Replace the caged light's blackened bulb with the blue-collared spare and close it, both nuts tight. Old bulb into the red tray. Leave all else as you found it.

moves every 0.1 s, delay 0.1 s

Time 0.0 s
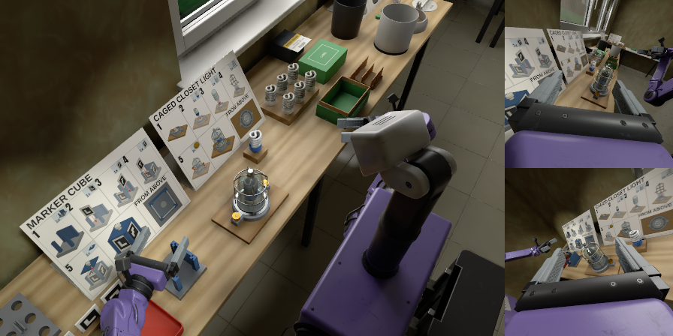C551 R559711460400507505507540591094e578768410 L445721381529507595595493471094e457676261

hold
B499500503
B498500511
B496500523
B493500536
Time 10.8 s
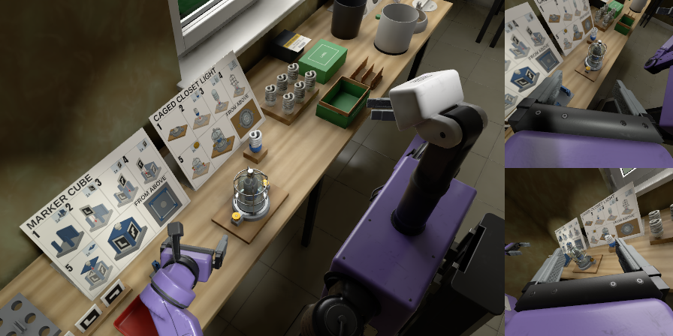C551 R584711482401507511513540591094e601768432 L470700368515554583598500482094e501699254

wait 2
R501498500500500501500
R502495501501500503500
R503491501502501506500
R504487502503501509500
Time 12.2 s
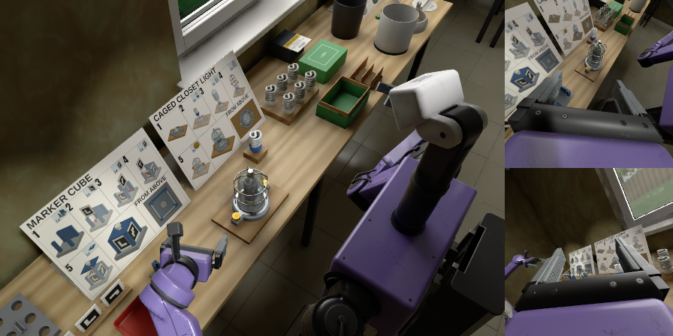C551 R592695483407464511500529596094e581759442 L470700368515554583598500482094e501699254

R528470495511501533500
R530472493513500535500
R532475491514499537500
R533479490514499539500
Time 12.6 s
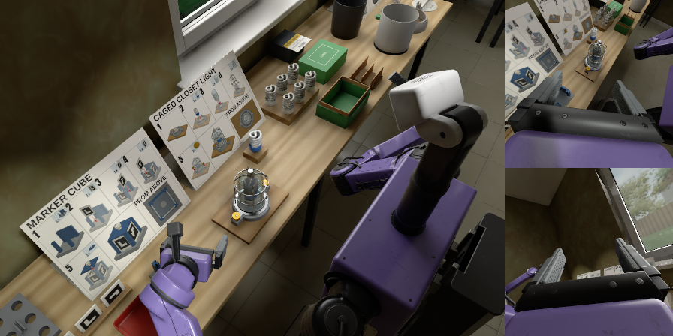C551 R601686481426432504493514599094e567747448 L470700368515554583598500482094e501699254

R534484488515498540500
R534489487516498542500
R532494487516497543500
R530500487517496544500
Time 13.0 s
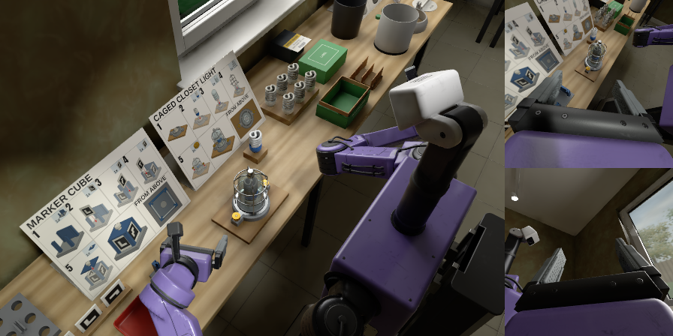C551 R612681477463408490489494599094e554727453 L470700368515554583598500482094e501699254

R526505487517495544500
R521509488518495545500
R516513489518495545500
R509517493517495546500
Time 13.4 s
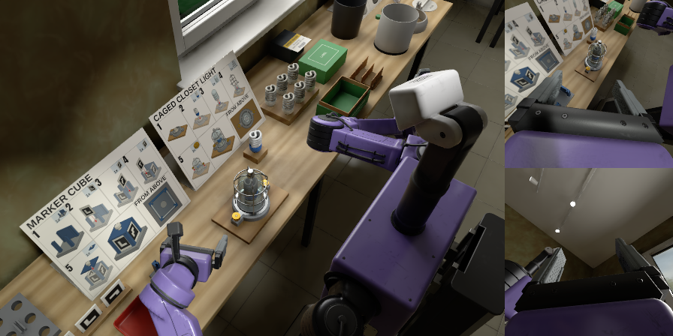C551 R619684473510405471493470595094e546701452 L470700368515554583598500482094e501699254

R502525503510497549500
R490536518497499553500e504423479
R476546530481499554500e510430481
R462551533469496550500e513440482
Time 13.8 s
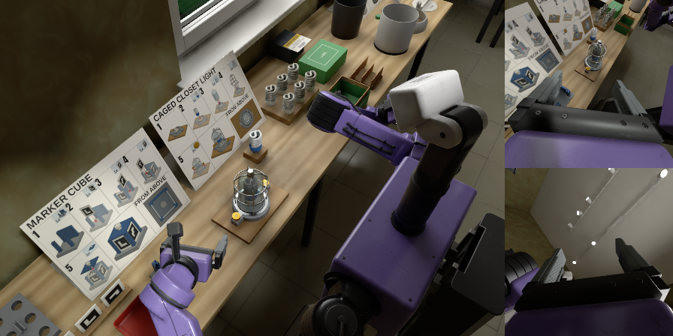C551 R618694477559425469510469594094e546677447 L470700368515554583598500482094e501699254

R454553525463493542500e514452486
R449552513461491534500e513463488
R448549501462489527500e512470490
R446544492463487523500e512474491
